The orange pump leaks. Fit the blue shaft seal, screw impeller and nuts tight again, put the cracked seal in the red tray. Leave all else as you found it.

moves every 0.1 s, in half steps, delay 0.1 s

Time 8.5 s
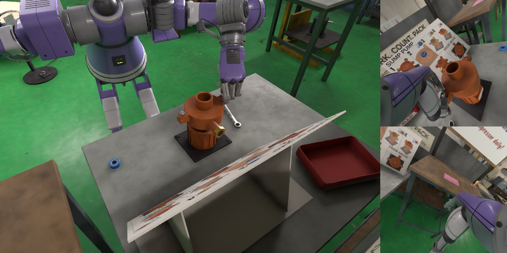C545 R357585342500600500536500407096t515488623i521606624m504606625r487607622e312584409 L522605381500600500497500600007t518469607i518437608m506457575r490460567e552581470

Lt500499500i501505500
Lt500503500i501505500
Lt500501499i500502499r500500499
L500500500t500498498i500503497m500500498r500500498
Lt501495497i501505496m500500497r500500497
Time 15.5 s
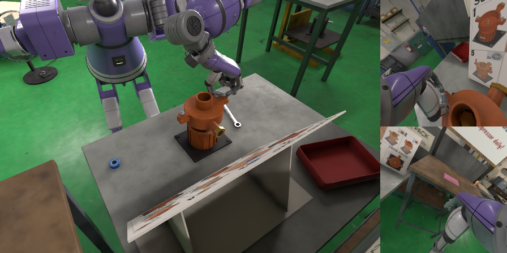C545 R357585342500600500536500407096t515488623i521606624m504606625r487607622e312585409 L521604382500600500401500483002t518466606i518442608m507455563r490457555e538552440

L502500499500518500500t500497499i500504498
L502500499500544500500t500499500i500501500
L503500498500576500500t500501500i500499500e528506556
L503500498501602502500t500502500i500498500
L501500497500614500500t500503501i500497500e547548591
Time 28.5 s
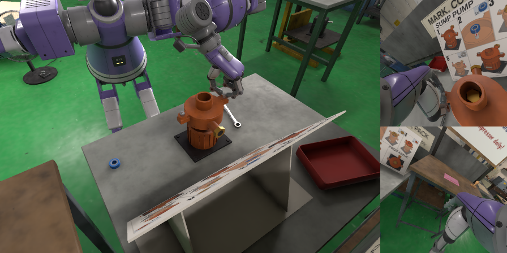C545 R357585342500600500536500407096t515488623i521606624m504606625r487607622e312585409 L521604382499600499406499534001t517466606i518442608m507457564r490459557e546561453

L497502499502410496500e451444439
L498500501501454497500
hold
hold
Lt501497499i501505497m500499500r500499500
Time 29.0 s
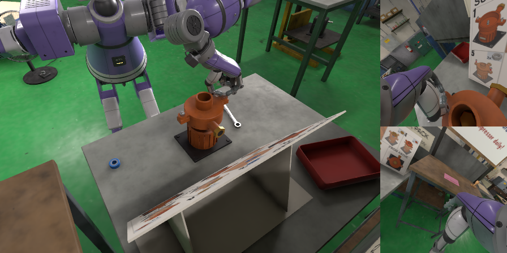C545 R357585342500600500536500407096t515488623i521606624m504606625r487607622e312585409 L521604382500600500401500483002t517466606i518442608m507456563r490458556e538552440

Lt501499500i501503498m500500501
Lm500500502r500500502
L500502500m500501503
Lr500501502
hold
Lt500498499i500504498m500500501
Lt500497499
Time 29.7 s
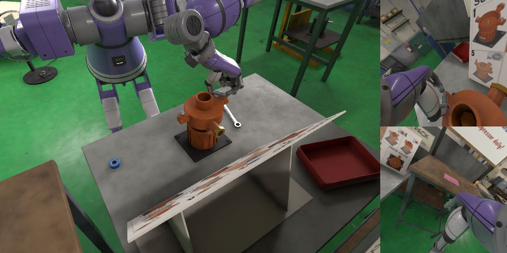C545 R357585342500600500536500407096t515488623i521606624m504606625r487607622e312585409 L521604382500600500401500483002t518466606i519442608m507456566r490458558e537552440

L500502500500502500500m500500499
L500500500500520500500t500499500i500501500m500500499
L500498500500542500500t500501500i501500500
L502500499500572500500t500502500i500499500e527504554
L502500499500600500500t500503500i500498499
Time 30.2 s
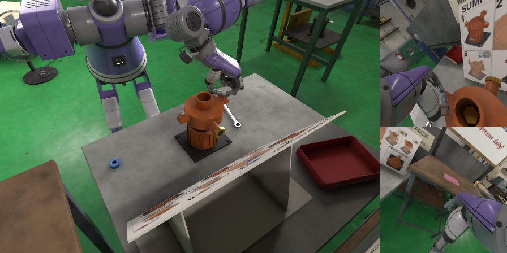C545 R357585342500600500536500407096t515488623i521606624m504606625r487607622e312585409 L521604382500600500400500506003t518467606i519441608m507456565r490458558e539553443

L502500499500614500500t500503501i500497500e548550593
L502500499500618500500t500503500i500497499e548576596
L503500498500618500500t500501500i500497500
L502498496498616501500t500497500i500503500m499500509r500502508
L501498497498610501500t500495500
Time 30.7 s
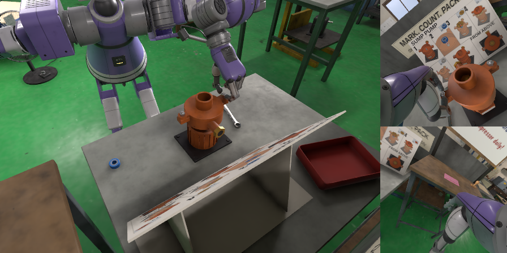C545 R357585342500600500536500407096t515488623i521606624m504606625r487607622e312585409 L521604381501600501456499590009t518470606i518437608m507456565r490458558e550565465

L501500497499604503500i500505500m500500508
L501502497499602503500t500496500i499500500e502510513
L501502497499602503500t500501499i500501499
L501500497499572503500t500499498i501503498m500500499r500500499
L501502497499516503500t500497497i501506497m500500497r500500497
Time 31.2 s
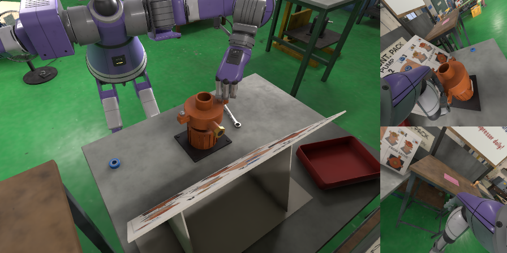C545 R357585342500600500536500407096t515488623i521606624m504606625r487607622e312585409 L521604381501600500548499588003t518467606i518440608m507456574r490460566e551570472

L500500500498460501500t500495498
L499500503500422500500t500494498i501505498m500500497r500500497
L502500503501406502500m500500497r500500497
L502500503500400500500i501506498m500500497
L499500503500394500500m500500497r500500497
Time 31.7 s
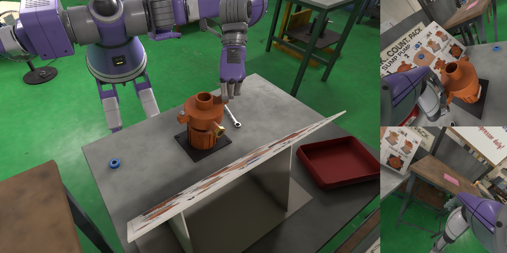C545 R357585342500600500536500407096t515488623i521606624m504606625r487607622e312585409 L522604381500600501498499600001t517466606i519442607m507456570r490460562e551570473

L499500503500388500500
L499502503500384500500m500500497r500499497
L499502503502380499500e470454402
L499502503502384499500i501506497m500500497r500499498
L497500502502384499500e452454404
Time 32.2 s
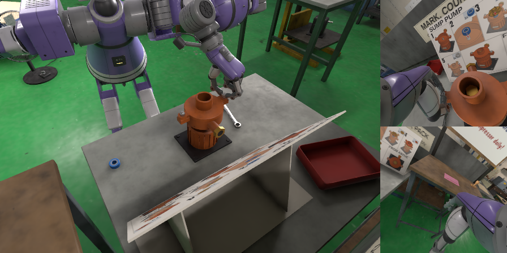C545 R357585342500600500536500407096t515488623i521606624m504606625r487607622e312585409 L521604382499600500411499546001t518466606i518442608m507456566r490459558e547562456

L497500502502392499500t501496498i501505497r500499499e445438422
L498498501503446498500t500499500i500502499e464448464
L500496500503508498500t500501500i500499500m500500501r500500501
L503496501500564500500t500502500i500498500r500501501
L503498501500598500500t500503500
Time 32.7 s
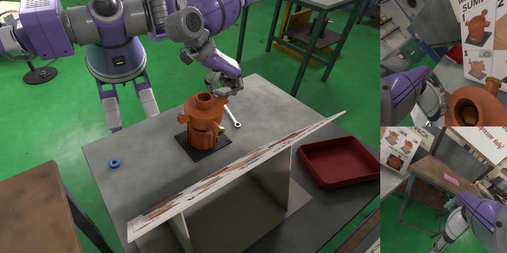C545 R357585342500600500536500407096t515488623i521606624m504606625r487607622e312585409 L521604382500600500400500498002t517466606i518441608m507456564r490458557e539552442

L502500499500616500500t500503501i500498500
L501500497500620500500t500504501i499497500e546568597
L502500499500616500500t500501500i499497500
L503502498500614500500t500498500i500503500m500500509r500501508
L501500497498610501500t500495500i501505500
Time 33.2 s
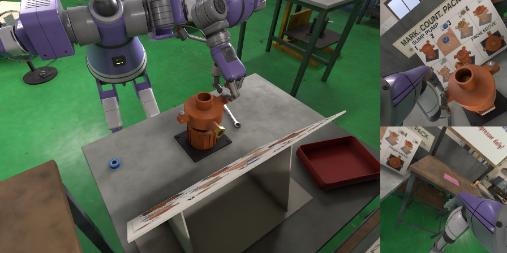C545 R357585342500600500536500407096t515488623i521606624m504606625r487607622e312585409 L521604381500600501455499589008t517470606i518437608m507456565r490459558e550564465

L501500497498604501500t500495500
L501500497499602503500t500496500i500501499
L499502498499600503500t500500499i500503498e499504488
L499502498498578501500t500498498i500505497m500500498r500500498
L501500497498522501500t500496497i501507497m500500497r500500497
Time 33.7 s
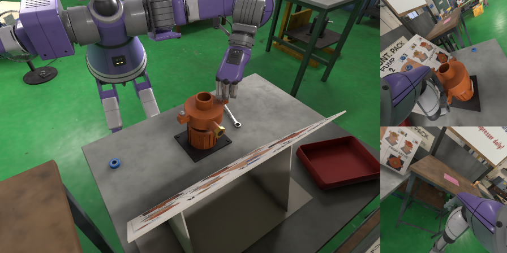C545 R357585342500600500536500407096t515488623i521606624m504606625r487607622e312585409 L521604381501600500546499589003t517467606i518441608m507456574r490460566e551570472

L500500500501466502500t501495498m500500497
L502500503501426502500t501496499i501504499m500500497r500500497
L502502503500406500500i501505498m500500497r500500497
L501502504500398500500t500496498i501506497m500500497
L499500503498396501500t500495498m500500497r500500497
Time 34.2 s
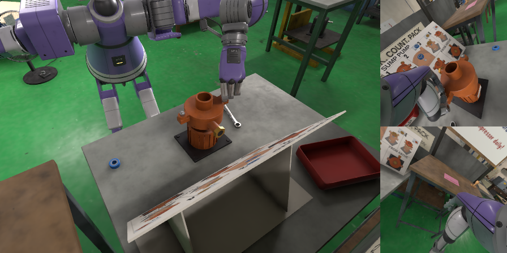C545 R357585342500600500536500407096t515488623i521606624m504606625r487607622e312585409 L522604381500600501499499600001t518466606i519442608m507456569r490460561e551570473

L499500503500388500500i501507497m500500497
L499500503500386500500m500500497r500499497
L498500501499382498500m500500497e473462403
L499500503501382497500e462458398
L498500504502384499500i501506497m500499498r500499499e452452404
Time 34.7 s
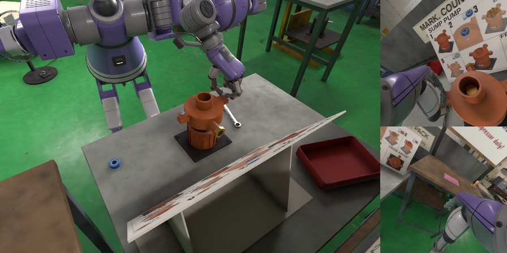C545 R357585342500600500536500407096t515488623i521606624m504606625r487607622e312585409 L521604382499600499413499549001t517466606i518443608m507456565r490459557e548563456

L497500502502388499500t501496498i501505497e445440419
L498498501t500498499i500502499e460448459
L500496500501502497500t500501500i500499500m500501501r500501501e492478503
L503498501502560499500i500499500e522504543
L503498501502598499500t500502500i500499499
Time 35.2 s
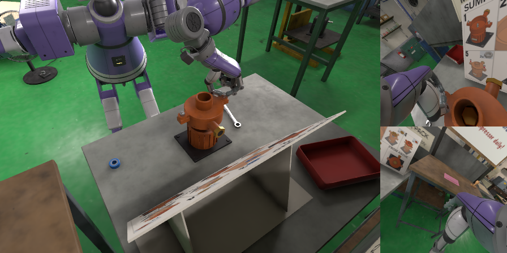C545 R357585342500600500536500407096t515488623i521606624m504606625r487607622e312585409 L521604382500600500400500502002t517466606i518441609m507456564r490459557e539552442

L502500499500614500500t500503500i500498499
L501500497498620501500t499505500i499496500e546566597
L502500499500618500500
L502500499500618500500t500499501i500502500m499500509r500501507
L501500497498612501500t501496501i501505500m499500510r500501508
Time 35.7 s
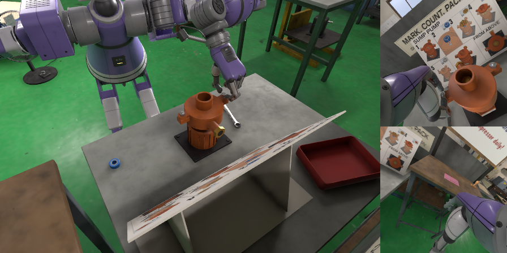C545 R357585342500600500536500407096t515488623i521606624m504606625r487607622e312585409 L521604381500600501453499588009t517472606i518437608m507456564r490459558e549563464

L501498497498604501500i501506499r500500507
L501500497498600501500t500495500i500501500
L501502497499600503500i500500499
L502502499499590503500t500500499i500503499e499502477
L499500498497554502500t501499497i501506497m500500498r500500498
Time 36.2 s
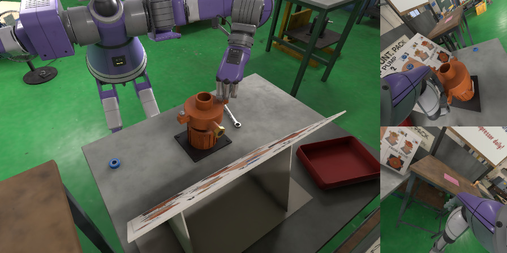C545 R357585342500600500536500407096t515488623i521606624m504606625r487607622e312585409 L521604381501600501545499589002t517466607i518440608m506456574r490460566e551571472

L499500498498516501500t501497497i502508497m500500497r500500497
Li501506497m500500497
Lt500497499i501504498m500500497r500500497
L500500500500494500500m500500497r500500497
L500500500500476500500t499499500i500503499m500500497
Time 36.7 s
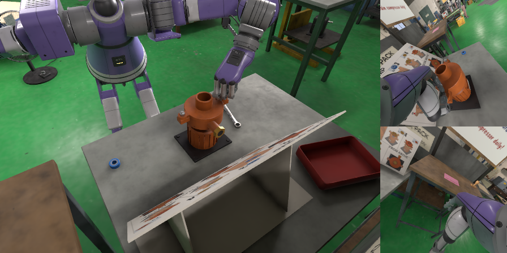C545 R357585342500600500536500407096t515488623i521606624m504606625r487607622e312585409 L521604381500600500558500582002t518466606i519442608m506456570r490460562e551570470

L501500502500454500500m500500497r500499498
L501500502500426500500t500499499
L502500503500408500500t501498499i501504498r500499499
L502500503500398500500i501505498m500499499r500499499
L499500503500398500500t501497498i501506497m500499498r500499498
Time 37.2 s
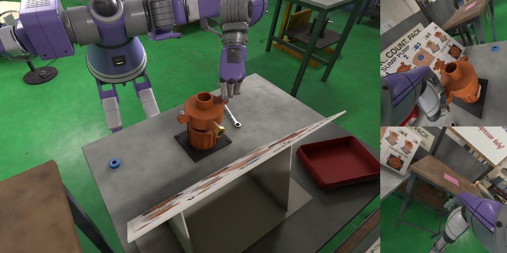C545 R357585342500600500536500407096t515488623i521606624m504606625r487607622e312585409 L522604381500600500501500600002t518466606i519442608m506456567r490459559e551570473

L499500503500390500500t500496498r500499498
L499500503500386500500i501507497m500499497r500499498
L497500502500382500500r500499498e473460403
L497500502502384499500e463458399
L497500502502386499500e454456403
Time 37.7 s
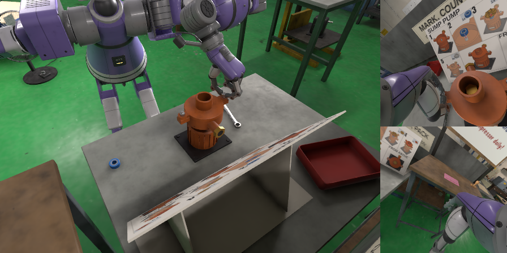C545 R357585342500600500536500407096t515488623i521606624m504606625r487607622e312585409 L521604382499600499413499550002t517466606i518443608m506455563r490457556e548563457

L497500502502386499500i501506497e447450415
L498498501503432498500t500498499i500503498
L500496500503498498500t500501500i500499500
L501498502500556500500e521502541
L503498501500594500500t500502500i500499499
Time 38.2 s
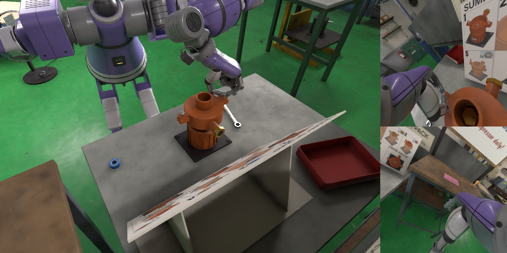C545 R357585342500600500536500407096t515488623i521606624m504606625r487607622e312585409 L521604382500600500400500501003t517466606i518442609m506455563r490457556e539554442

L502500499500612500500t500503500i500498499
L501502497500616500500t500504500i500496499
L501500497500618500500t500504500
L502500499500616500500t500500501i500501500m500502507r500502506
L502500499498612501500t500496500i500505500m500502511r500503510
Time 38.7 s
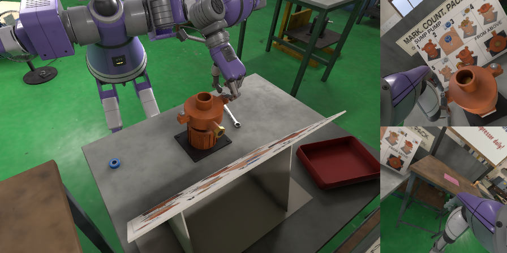C545 R357585342500600500536500407096t515488623i521606624m504606625r487607622e312585409 L521604381500600501450499587010t517471606i518437608m506455563r490457556e549563464

L501500497499608503500t500495500
L499500498499604503500t500495500i500501500
L499502498498600501500i500500499
L501502497498586501500t500500499i500503498e499504481
L501500497499532503500t501499498i501506497m500500498r500500498
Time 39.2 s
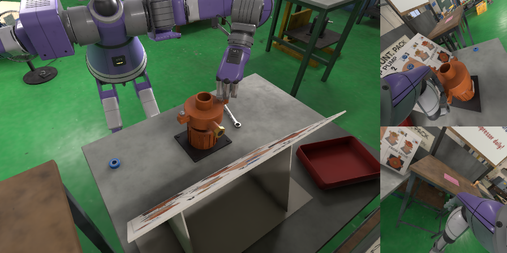C545 R357585342500600500536500407096t515488623i521606624m504606625r487607622e312585409 L521604381501600500537499593002t517466607i518440608m506457574r490460566e551570472

L499498498499476503500t501497497i501507497m500500497r500500497
L499500503500434500500i501505498m500500497
L502500503500408500500m500500497r500500497
L501500504500400500500t500496499i501505498m500500497r500500497
L499500503500394500500t500496498i501506497m500500497
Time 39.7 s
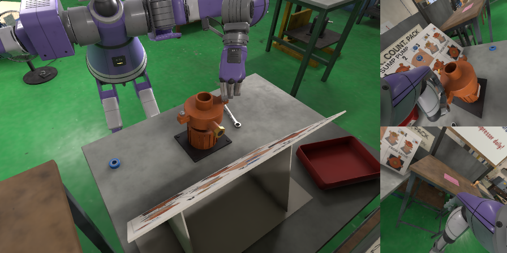C545 R357585342500600500536500407096t515488623i521606624m504606625r487607622e312585409 L522604381500600500503500600001t518466605i519442608m506457570r490460562e551570473

L499500503500390500500m500500497r500500497
L499500503500386500500m500500497
L497500502500384500500m500500497r500499497e473456407
L498500501501384497500m500500497
L498498501501380497500t500496498i501507497m500499498r500499498e456460399
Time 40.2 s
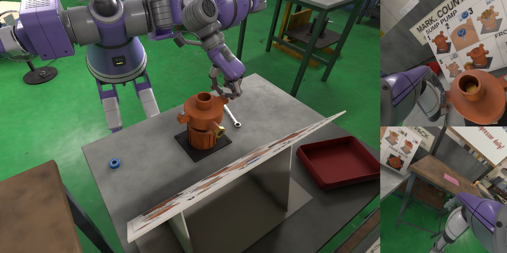C545 R357585342500600500536500407096t515488623i521606624m504606625r487607622e312585409 L521604382499600500415499553001t517465605i518442608m506457565r490459558e548562458

L497500502502382499500r500499499e445446412
L498500501501424497500t500498500i500503499e458450449
L500500500501490497500t501500500i500499500m500501501r500500501
L503502501502550499500t501501500i500499500r500501501
L504504499500592500500t500502500i500498499e535516570
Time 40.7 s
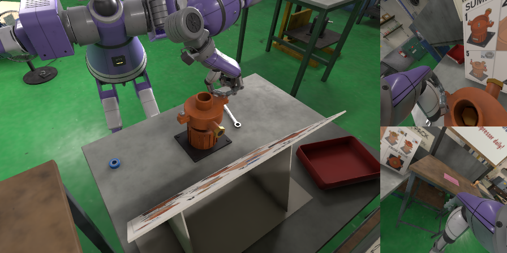C545 R357585342500600500536500407096t515488623i521606624m504606625r487607622e312585409 L521604382500600500400500499002t517466606i518441608m506456564r490458557e539552442

L502502499500612500500t500503500i500498500
L502500499500616500500t499504500i499497500e546564592
L501500497500616500500
L503500498500616500500t500501501i500501500m500500503r500500502
L502498499498614501500t500496501i501505500m500499510r500501508
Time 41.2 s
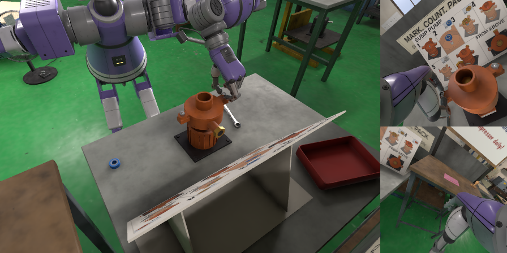C545 R357585342500600500536500407096t515488623i521606624m504606625r487607622e312585409 L521604381500600501449499586008t517470605i518438608m506457564r490459558e549563463

L501498497498606501500r500501508
L501500497498604501500t500495500i500501500
L499502498499600503500t500499500i500501499
L501502497499592503500t500499498i500503498
L501502497498540501500t500498498i501506497m500500497r500500497
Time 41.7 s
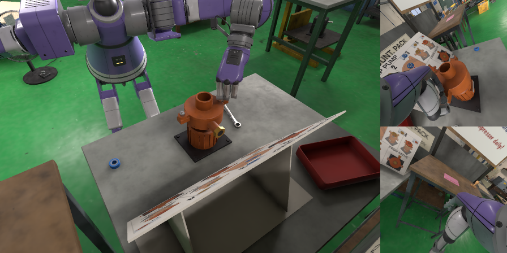C545 R357585342500600500536500407096t515488623i521606624m504606625r487607622e312585409 L521604381501600501542499591003t517467607i518440608m506456574r490460566e551571472

L500500500498482501500t501495497i501507497e498492508
L501498502500436500500t501496498i501504498m500500497r500500497
L501500502500410500500i501504499m500500497r500500497
L502500503500398500500t501496498i501505498m500500497r500500497
L499498503498396501500t501495498m500500497
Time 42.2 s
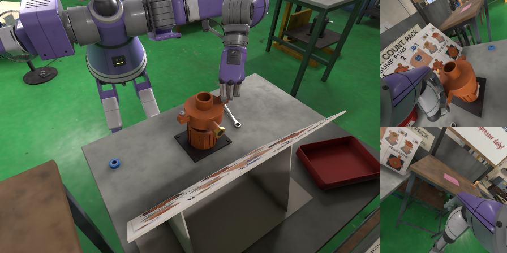C545 R357585342500600500536500407096t515488623i521606624m504606625r487607622e312585409 L522605381500600501505499600001t518466605i519442608m506456570r490460562e551570473

L499500503500392500500i501506497m500500497r500499497
L499498503499388498500t500496498m500500497
L498496501499382498500m500500497r500499497
L498494501501382497500m500500497r500499498e464456397
L498494501502384499500e456454402
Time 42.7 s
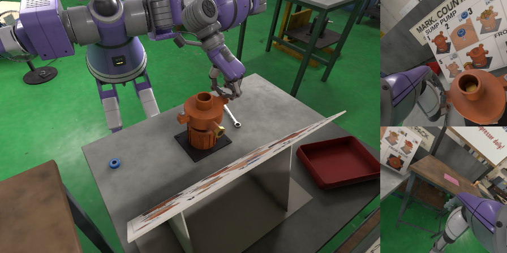C545 R357585342500600500536500407096t515488623i521606624m504606625r487607622e312585409 L521604382499600500416499555001t518466605i519442608m506456565r490459558e548564458

L497490502502382499500e444440410
L497492502501408497500m500499499r500499499e449440438
L498492501501454497500e469460472
L500496500502486499500e489486491
Lt500497499i500505498
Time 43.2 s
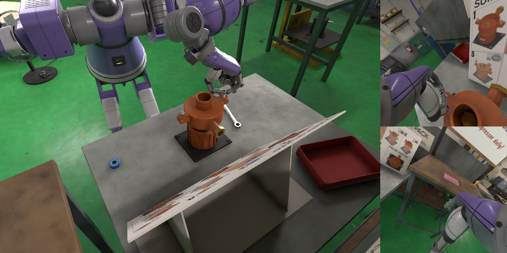C545 R357585342500600500536500407096t515488623i521606624m504606625r487607622e312585409 L521602382500600499401500483001t518466605i519442608m506455563r490457556e537551440

Lt500499500i500503499
Lm500500501r500500501
L500496500m500501502r500501502
L500492500t500499499m500501503r500501503
L500488500
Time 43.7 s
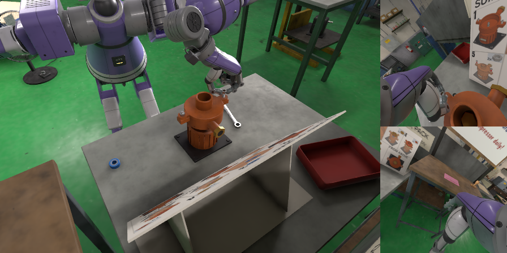C545 R357585342500600500536500407096t515488623i521606624m504606625r487607622e312585409 L521602382500600500401500483002t518466606i518442608m506456564r490458557e537551440

L504482502500506500500
L510474508500514500500
L522480514500530500500
L533500521500548500500
L544516526500562500500m500500501
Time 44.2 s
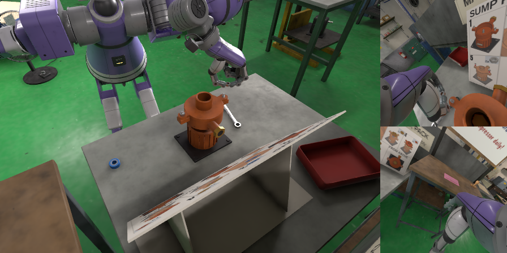C545 R357585342500600500536500407096t515488623i521606624m504606625r487607622e312585409 L524597384500600500400500500002t518466606i518442608m506456566r490458559e539550445

L546524529500566500500t500498499i501504498
L546528529500566500500t500497499m500500499r500500499e542568602
L543530529500566500500t500497498i501505497m500499498r500499498e532576601
L545538527500564500500t500496498i501506497m500500497
L546550529500564500500t501495498m500499498r500499498
